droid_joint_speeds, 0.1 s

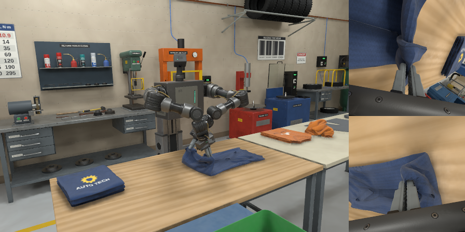R joints 93 35 -110 98 -53 7 -21, 545 -181 112, 4 34 -94, -9 -93 -34, 4. L joints 85 0 -111 109 -31 -16 2, 356 -161 110, -6 -64 -77, -7 -77 64, 7. Torso joints 763. Base. Camera 1512 -1158 621, -79 59 -19, 61 80 -3

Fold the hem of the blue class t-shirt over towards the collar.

[-0.02, 0.13, -0.02, 0.03, 0.00, -0.01, -0.05, 0.98, -0.05, -0.06, 0.03, -0.14, 0.05, 0.17, -0.14, 0.96, 0.000, -0.002, 0.000, 0.11]
